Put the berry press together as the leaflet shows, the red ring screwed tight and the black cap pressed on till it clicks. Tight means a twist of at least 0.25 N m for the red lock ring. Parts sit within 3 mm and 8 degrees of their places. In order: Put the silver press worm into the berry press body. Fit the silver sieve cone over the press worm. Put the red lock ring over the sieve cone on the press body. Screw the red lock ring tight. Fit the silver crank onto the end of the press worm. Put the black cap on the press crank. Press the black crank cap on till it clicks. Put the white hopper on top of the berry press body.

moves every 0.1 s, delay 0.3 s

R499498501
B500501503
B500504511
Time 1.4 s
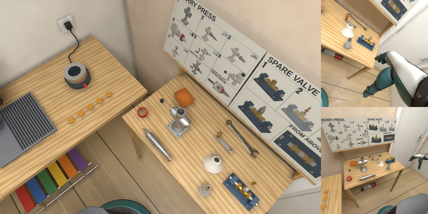C563 R536723223500600500583500556096t515488623i521606624m504606625r487607622l472604602e517729153

B499508522
B498513533
B498517544
B498520553
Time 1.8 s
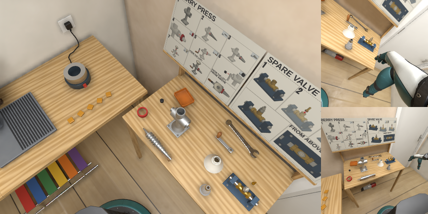C563 R536723226500600500582500557096t515488623i521606624m504606625r487607622l472604602e518729155

B497523561
B496525567
R498499500 B496527572
B496529578
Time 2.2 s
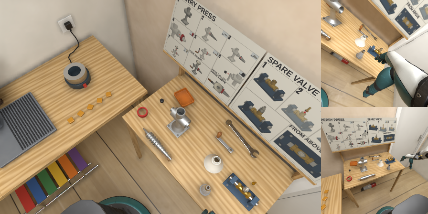C563 R527723248500600500573500568096t515488623i521606624m504606625r487607622l472604602e520729173

B496530578
B496529578
B495529578
B496528573
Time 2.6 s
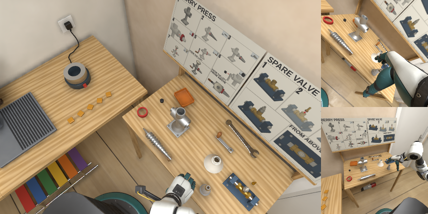C563 R509723278500600500556500583096t515488623i521606624m504606625r487607622l472604602e518729202

B496526569
B497523563
B497521556
B498518547
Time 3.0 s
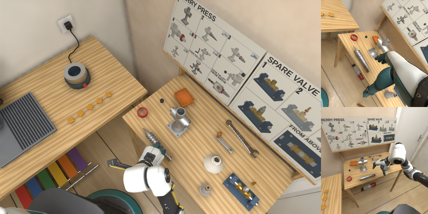C563 R483723304500600500536500593096t515488623i521606624m504606625r487607622l472604602e510729233

B498514538
B499510527
B500506515
hold
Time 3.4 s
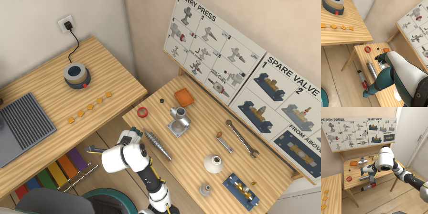C563 R462723318500600500520500598096t515488623i521606624m504606625r487607622l472604602e499729253

hold
hold
hold
hold
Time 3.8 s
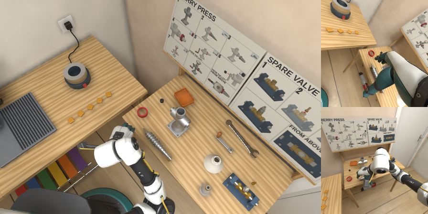C563 R457723321500600500517500599096t515488623i521606624m504606625r487607622l472604602e495729259

hold
hold
hold
R509506504499505501500t500503501i500497501m500496500r500497500l500498501
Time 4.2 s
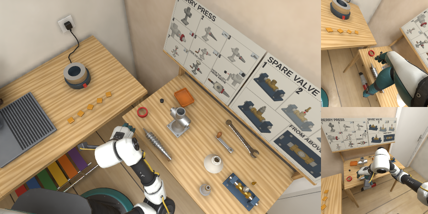C563 R457723321500600500517500599096t515488623i521606624m504606625r487607622l472604602e495729259

R520513509497511502500t500511501i500488501m500488500r500488500l500491505
R529518513496515502500t500512501m500488500r500488500l500492504
R534521515495517502500t500512500i500489500m500488500r500489500l501493503
R535522516495518502500t500504500i500499500m500499500l501495502
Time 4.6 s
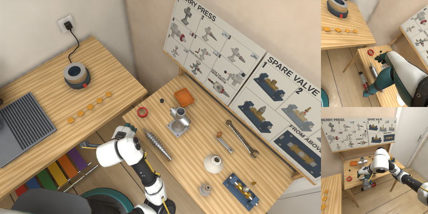C563 R460725322499600499521501598096t515490624i521603625m504604625r488604622l472603603e496729258

R535523516495519502500t501518501i500491501m500494500r500495500l500497501
R535523516496519502500t500507500i500497500m500498500
R535522516496518502500t501519499i500490500m500493500
R535522515496518502500t499493499i500501499m500499500
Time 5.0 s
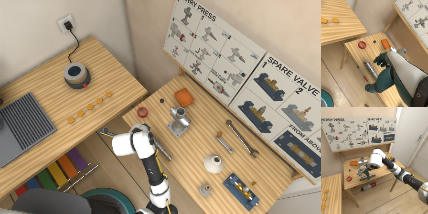C563 R474734328494600492544510589074t515503625i521592626m504592625r488591622l473591609e497729254

R533521514496517502500
R527517512496514501500
R520512509497511501500t500496500
R510506504
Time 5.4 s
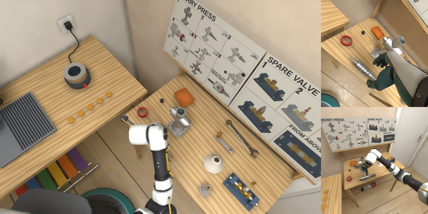C563 R489744335487598488565517574058t515513625i521585626m504587625r488589622l473588610e496730254

hold
hold
hold
hold
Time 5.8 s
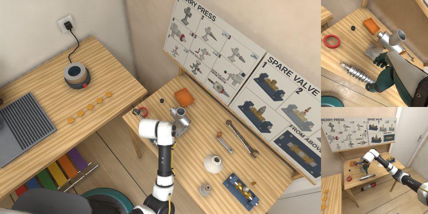C563 R496749338484598486574521564067t515506624i521588625m504588625r488589622l473588610e494731257

hold
hold
R498496500
R497496500500501500500
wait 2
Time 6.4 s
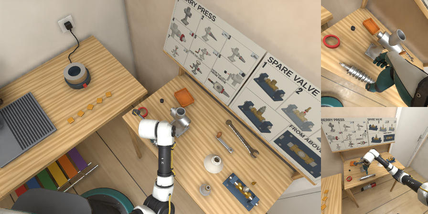C563 R496749338484598486574521564067t515506625i521588625m504588625r488589622l473588610e495731257

R499498499
hold
R498503498
R496515496
R495526494
R494530494
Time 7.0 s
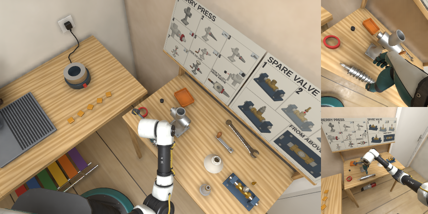C563 R496749338484598486574521564067t515506625i521588625m504588625r488589622l473588610e494731257

R494528495
R494523496
R495519496
R496516497
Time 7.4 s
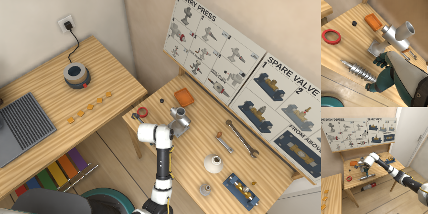C563 R495758336484598486574521564067t515506625i521588625m504588625r488589622l473588610e493735253

R497512497
R498506498
hold
hold
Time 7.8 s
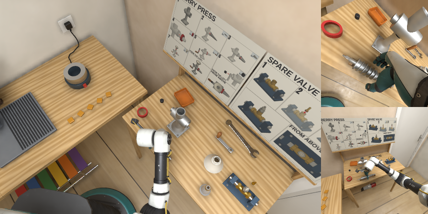C563 R493767335484598486574521564067t515506625i521588625m504588625r488589622l473588610e491738249

Rt500503500i500496500m500496500r500497500l499500500
Rt500504500i500494500m500495500r500495500l499498500
Rt500504500m500495500r500495500l499499499
Rt500504500i500495500m500495500r500495500l500501499
Rt500504500i500495500m500495500r500495500
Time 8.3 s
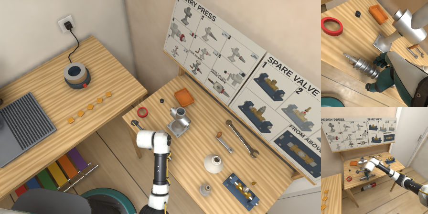C563 R493769334484598486574521564066t515506625i521587625m504587625r488588622l473587610e490739249

Rt500504500i500495500m500495500r500495500l499503498
Rt500504500i500495500m500495500r500495500l499508498
Rt500504500i500495500m500495500r500495500
Rt500504500i500495500m500495500r500495500
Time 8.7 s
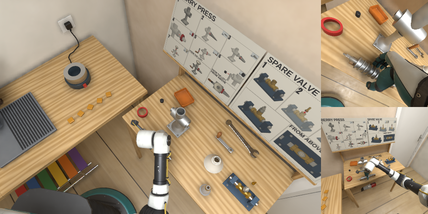C563 R493769334484598486574521564054t515511625i521580625m504580625r488581622l474583611e490739249

Rt500504500i500501500m500495500r500495500
Rt500505500i500501500m500500499r500495500
Rt500504500m500501500r500495500
Rt500504500r500495500
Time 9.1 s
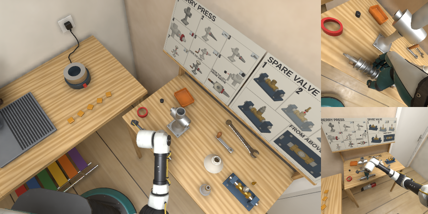C563 R493769335484598486574521564043t515516625i521574625m504575626r488575622l473590609e490739249

Rt500504500r500495500
Rt500504500r500499500
Rt500503499i500498500m500498499r500500499
Rt501516496i500491499m500495499l500499500
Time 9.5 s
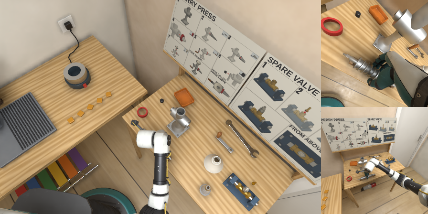C563 R493769335484598486574521564039t515521625i521575625m504575626r488569622l472591609e490739249

Rt503529490i500484496m500491497r500498499
Rt503535487i499481495m500489497r500495499l500498501
R501487499501500499500t503533487l500497501
R505473498t503534487i499481495m501489497r500494499
R520469492502500500500m501489497l500499500
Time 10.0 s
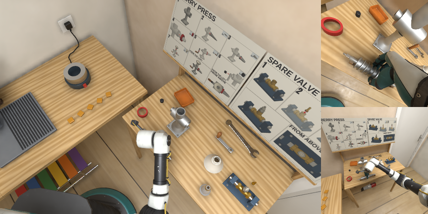C563 R493769334484598486574521564034t515525624i521574625m504574625r487570621l473589609e490739248

R536476484
R548482480498500501500
R552486481495500501500
R551488486491500501500r501495499l500499500
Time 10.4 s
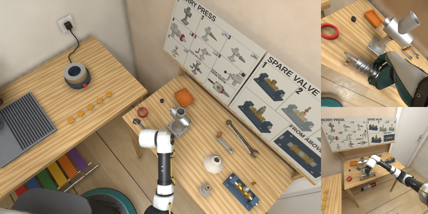C563 R498761333485598488574519564034t516525624i521574625m504574625r487568622l472587610e495734248

R553489489487501500500
R551487493489501500500
R550484497494501500500
R548478501502500499500
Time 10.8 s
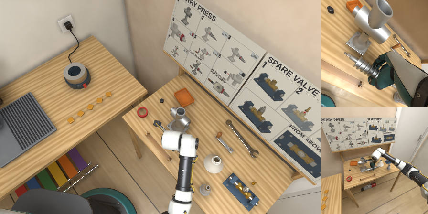C563 R520756325483596479574527562033t516525624i521574625m504573625r487568622l472586610e506720241

R543475505510500499500
R533476506513499499500
R520482505512499499500t501533487r500496499l500499500
R509488504508500499500
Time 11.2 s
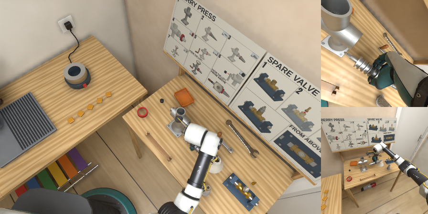C563 R541749325482595475574530560033t516525624i521574625m504573625r488568622l472586610e508714248

hold
hold
hold
hold
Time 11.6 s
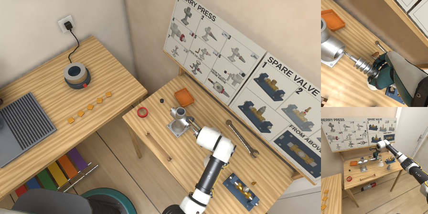C563 R549744327483598488574521564033t516525624i521574625m504573625r487568622l472585610e510709245

R493497505500498501500
R487497511499497502500t500533487l500499500
R484497514499497502500
R484497514499498501500
R485497514499498501500
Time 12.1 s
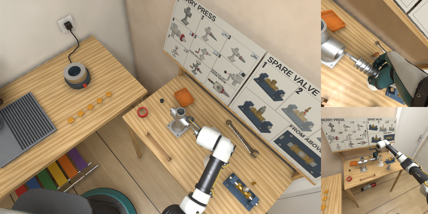C563 R548744328483598488573521565033t516525624i521574625m504573625r487568622l472585610e510709246

R485497515
R485497514
R485497514
R486497514
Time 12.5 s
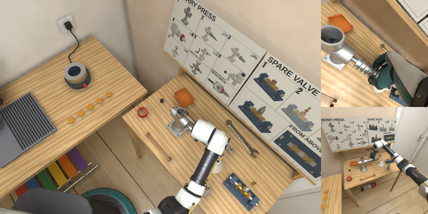C563 R542743334481597486571524567033t515525624i521574625m504574625r487569622l472584610e507712253

R485497514
R485497514
R487497513
R491497508
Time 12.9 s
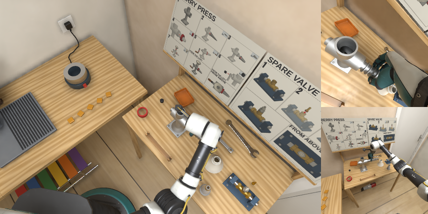C563 R537743340481597485570524567033t515525624i520574625m504574625r487569622l472584610e504715259

hold
hold
hold
Rt499533487r501495499l500499500
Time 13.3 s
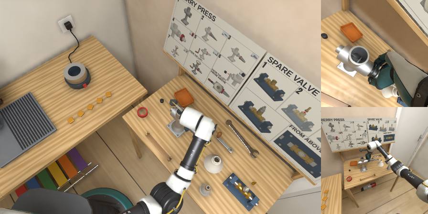C563 R532743346481597485570524567033t516525624i520574625m504574625r487569622l472584610e501716265

hold
R499498498
hold
hold
hold
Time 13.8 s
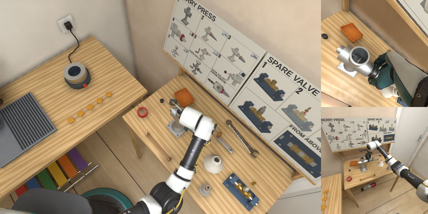C563 R532743346481597485570524567033t515525624i520574625m504574625r488569622l472583610e501716265

Rt499517495i500490498m500494498r500497499
Rt499500500i500499500m500499500r500500501
Rt500498500i500502500m500502500r500502500l500502500
Rt500496500i500504500m500504500r500504500l500505500
Rt500491500i500507500m500507500r500510499l500506500
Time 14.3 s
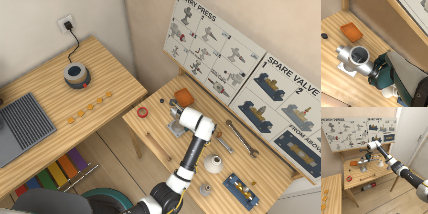C563 R532744346481597485570524567034t515525624i520574625m504574625r487569622l472583610e501716264

Ri500506500l500502500
Rt500495500i500501500m500501500l501496500
Ri500497500m500498500l501493500
R503499494500501499500l500497499
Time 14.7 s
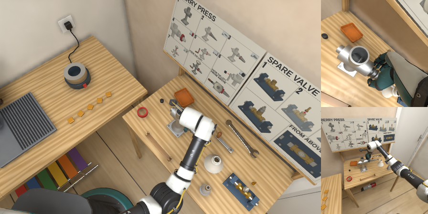C563 R532743346481597485570524567047t515518624i521580625m504580625r487576622l472589609e501716264

R511500486500502498500l499498499
R516500480500503497500l499500499
R517500479501503497500
R512500484501502498500
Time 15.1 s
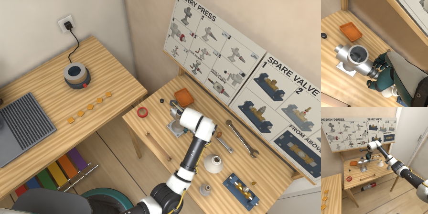C563 R533744344481597485571524566049t515515624i520579625m504579625r487579621l473582610e502716264

R505499492500501499500
hold
hold
Rt500512500i501488500m500488500r500488500l500488500
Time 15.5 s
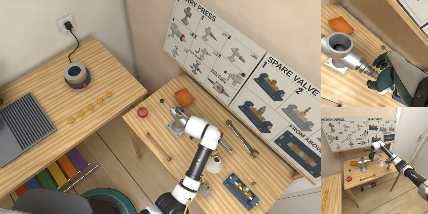C563 R540745337484598487574521564049t515515624i520579625m504579625r487579621l472581609e506715255

hold
Rt500511500i500488500m500487500r500488500l500489500
Rt500508500m500494500r500495500l500495500
Rt500503500i500499500m500496500r500495500l500495500
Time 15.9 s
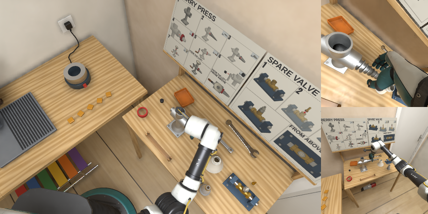C563 R540744338484598486574521564037t515521624i521572626m504572626r487573622l472574609e506715255

Rt500501499i500497499m500499499r500494500l500494500
Rt500505498i500495498
Rt501510497i500493498m500497498
R497497500m500498499
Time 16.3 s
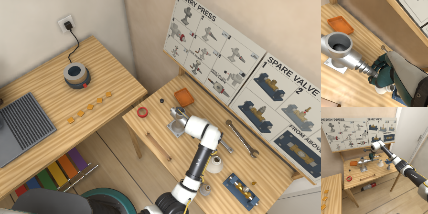C563 R540744337484598486574521564024t515527625i521567626m504565626r487564622l472565609e506715255

R494495503t501511498m500497500l501499500
R491494507r500498499
R490495510i499493499
R489497511
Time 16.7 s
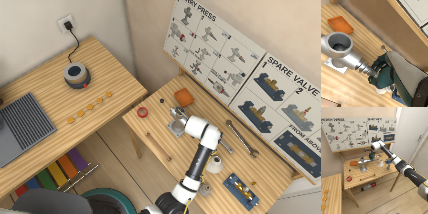C563 R540744338484598486574521564022t515527624i521565625m504564625r487561622l472562609e506715256

R489497511
R489497510
R489498509
R491498506
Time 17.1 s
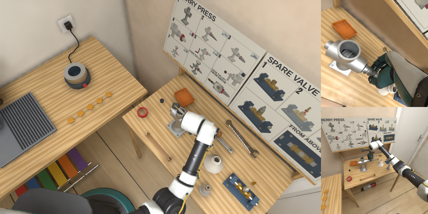C563 R536744342484598486574521564022t515528624i521565626m503564626r487561622l473561609e503716260

R495498503
hold
R497498500
hold
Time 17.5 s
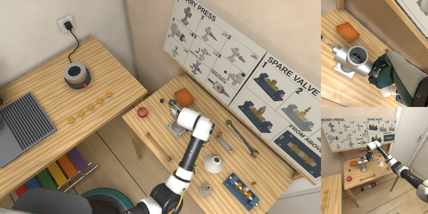C563 R533744345484598486574521564022t514528624i521565626m503564626r487562622l473561609e501717264

R498498500
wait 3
Rt502508498i500494498r501498500
Rt501503499i500497499m500499499r500499500
Rt500499500i500501500m500501500r500501500l500501500
Rt500498500i500503500m500503500r500503500l500503500
R498498499t500496500i500505500m500505500r500505500l500505500
Rt501487500i500513500m500514500r500514500l499517500
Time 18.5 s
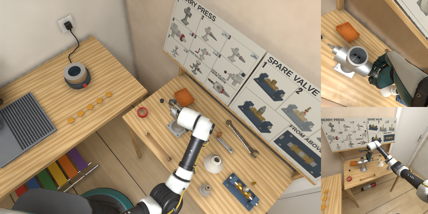C563 R533744346484598486574521564023t514527624i521566626m503564626r487562622l473561609e501717264

R500498498t501490500i500510500m500511500r500514500l499516500
Rt501494500l500512500
Ri500500499m501501499
hold
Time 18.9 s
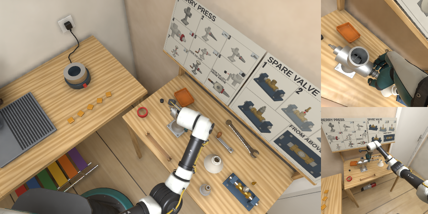C563 R533743346484598486574521564042t515518624i521576626m503574626r487572622l472573610e501717264

R499497499t500501500
R501486498
R503473497500499499500t500497500i500504500m500504500r500503500l500503500
R493464492501496498500t500493500i500507500m500507500r500506500l501505500
R477464485502493497500l500505500
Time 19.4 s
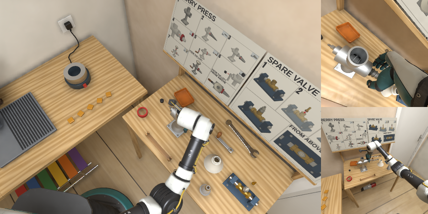C563 R533743346484598486574521564047t515515624i521577625m504578625r487579622l472581610e501717264

R464467480502490496500
R459473479503488494500
R460486483504486494500
R463500488504484494500
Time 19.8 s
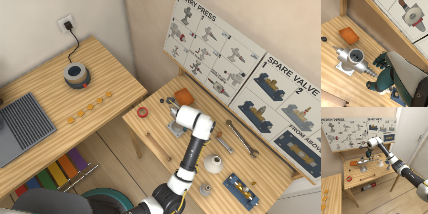C563 R530731343487598487571518568058t515510624i521583625m504583625r487584622l473586610e504714262

R461511492504484497500
R455516493505485499500
R451518494505486500500
R452517495504488501500
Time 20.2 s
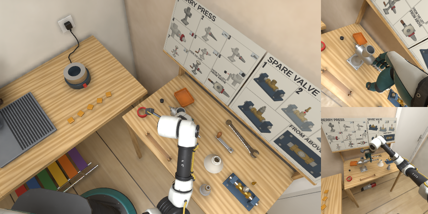C563 R515726336499600491558508581060t515509624i521584625m504584625r487584622l472587610e507713251

R458514496503490502500
R468510497503493502500
R481506499502496501500
R492502500
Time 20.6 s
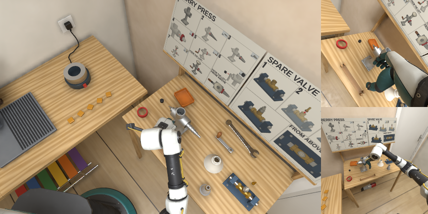C563 R497733334501600498541501591060t515509624i521584625m504584625r487584622l472587610e507717244

hold
hold
hold
hold
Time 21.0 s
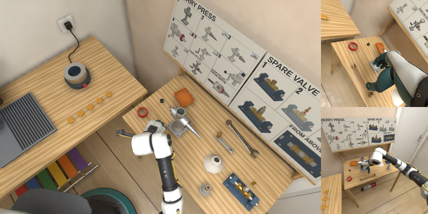C563 R488737334500600501535499594060t515509624i521584625m504584625r487584622l472587610e506720243

hold
R499498500
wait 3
B499498500
B497495500
B494490500
B491486500
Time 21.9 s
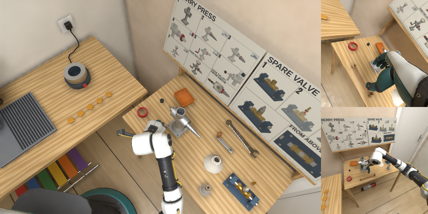C563 R488736334500600500535500594060t515509624i521584625m504584625r487584622l472587610e506720243

B488482500
B486478500
B483474500
B481471501
